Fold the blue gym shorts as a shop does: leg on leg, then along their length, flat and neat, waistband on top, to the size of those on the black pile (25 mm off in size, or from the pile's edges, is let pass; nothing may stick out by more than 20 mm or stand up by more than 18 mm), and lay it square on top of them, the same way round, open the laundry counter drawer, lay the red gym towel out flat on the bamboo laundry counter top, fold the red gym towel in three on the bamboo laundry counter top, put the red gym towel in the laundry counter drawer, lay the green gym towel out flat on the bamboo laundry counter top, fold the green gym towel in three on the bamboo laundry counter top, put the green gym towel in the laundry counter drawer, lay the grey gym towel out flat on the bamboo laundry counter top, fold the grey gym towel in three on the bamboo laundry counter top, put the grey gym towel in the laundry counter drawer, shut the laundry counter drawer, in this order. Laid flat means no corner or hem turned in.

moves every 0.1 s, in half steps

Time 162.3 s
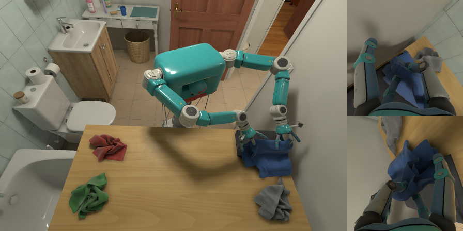C555 R630724360558566452505556583002t500502619i575500622m500517619r423500622e527679376 L680726359530553421507416446002t500509622i576500622m500493617r424500622e673665467

R499498501
hold
hold
hold
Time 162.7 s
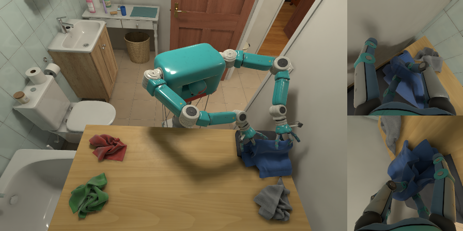C555 R630725360558566452505556583002t500502619i575500622m500517619r423500622e527680376 L681726359530553421507416447002t500509622i576500622m500493617r424500622e673666467

hold
hold
hold
hold
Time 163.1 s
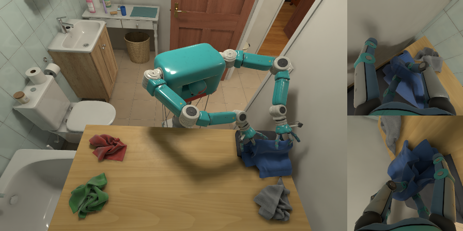C555 R630725360558566452505556583002t500502619i575500622m500517619r423500622e527680376 L681726359530553421507416447002t500509622i576500622m500493617r424500622e673666467

hold
hold
hold
R496496499 L499496496 B500500501
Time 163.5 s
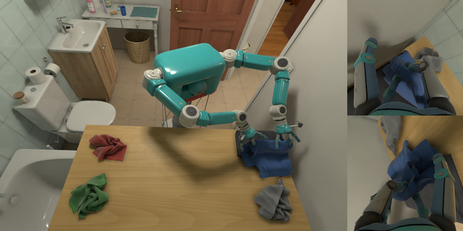C555 R630725360558566452505556583002t500502619i575500622m500517619r423500622e527680376 L681726359530553421507416447002t500509622i576500622m500493617r424500622e673666467

R494496497 L497496494 B500500503
R493496496500502500500 L496496493500502497500 B499500507
R494496497 L496496493 B499500511
R494494497 L496494493500502500500 B499500514
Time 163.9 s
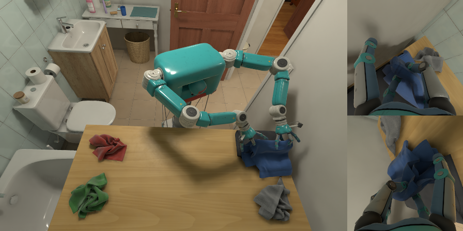C555 R630725360558566452505556583002t500502619i575500622m500517619r423500622e527680376 L681726360531553421507416446002t500509622i576500622m500493617r424500622e673666468

R489496491500502500500 L493494484500502500500 B499501516
R485498484500504500500 L488496476499504499500 B498501518
R481496480500506500500 L483496470499504499500 B498502519
R477496481500506500500 L480496467500506500500 B498503520
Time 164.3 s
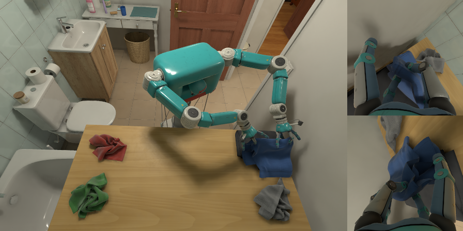C555 R632724362559566453503556583002t500502619i575500622m500517619r423500622e529679374 L683726363533553422508416447002t500509622i576500622m500493617r424500622e671667471

R475496474499508499500 L478496460500508500500 B498504521
R474496473499508498500 L478496459499508498500e484498461 B497505523
R475496474500508500500 L478496458499506498500e483496457 B497505524
R471496474500508500500 L476494458502508499500e483504457 B497506526
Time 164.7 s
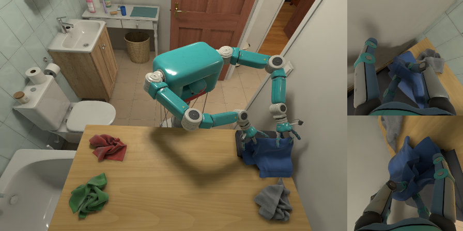C555 R632724362559566453503556583002t500502619i575500622m500517619r423500622e530679371 L683725363533552421508416447002t500509622i576500622m500493617r424500622e666666471

R471496472500508500500 L474498457502508499500e482506458 B498507526
R471498472500508500500 L473498455499508498500e481504459 B498508528
R474496472500508500500 L477496455499508498500 B499509527
R470496472500508500500 L473494455500508500500 B499510526
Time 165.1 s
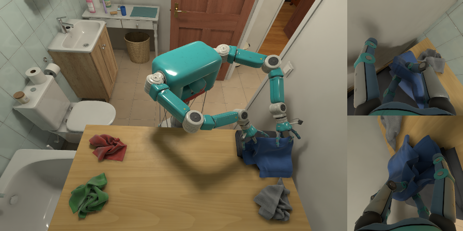C555 R633724363559566454502556583002t500502619i575500622m500517619r423500622e532679367 L684725365533553422508416447002t500509622i576500622m500493617r424500622e661667473

R470496470500508500500 L474496455500508500500 B499511522
R468496469500508500500 L471496452499508498500 B499512522
R472496475500508500500 L473496458499508498500 B500513521
R475496478500508500500 L477496462500508500500 B500514518
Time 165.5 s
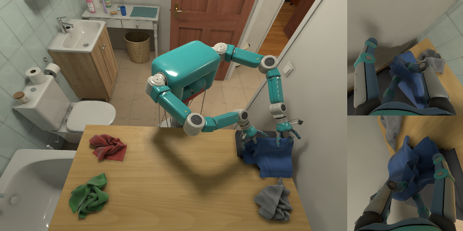C555 R633724363559566454502556583002t500502619i575500622m500517619r423500622e533679363 L684725364533553422508416447002t500509622i576500622m500493617r424500622e656667472

R475496477500508500500e478492483 L479496464500506500500 B499515514
R473496476499506498500 L476496466499506498500 B499516512
R478494485499504498500 L481496474499506498500 B500516512
R486496492500504500500 L488496482500504500500 B500517508
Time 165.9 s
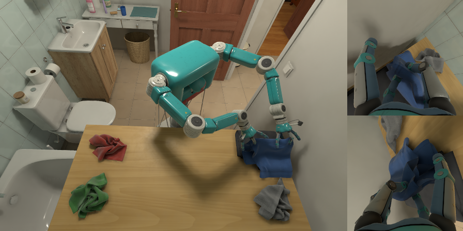C555 R631724361559566453504556583002t500502619i575500622m500517619r423500622e533678360 L682725362532553421507416447002t500509622i576500622m500493617r424500622e651667469

R488496491500504500500 L489496483
R484496491 L487496484500502500500
R487496493500502500500 L489498488500504500500
R491496496 L494496492
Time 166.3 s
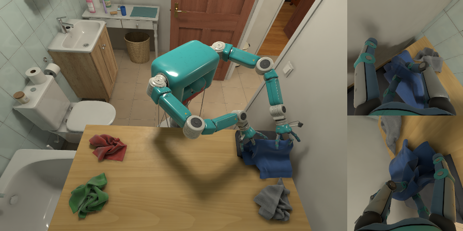C555 R629725360558566452505556583002t500502619i575500622m500517619r423500622e532678359 L681725359530553421507416446002t500509622i576500622m500493617r424500622e648667466

R495496498500502500500 L495496496
hold
L498496501499500498500
hold
